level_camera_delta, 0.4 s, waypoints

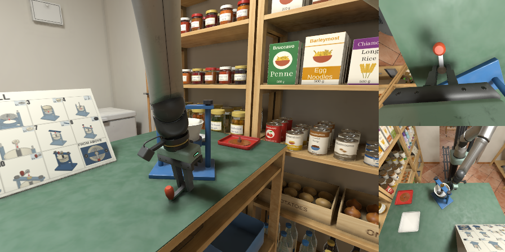R -17 271 491, 14 97 18, -78 0 62, 21. Base. Camera 292, 0 22 97, 100 2 0

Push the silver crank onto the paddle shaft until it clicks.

R499458501499495501479 B500500500
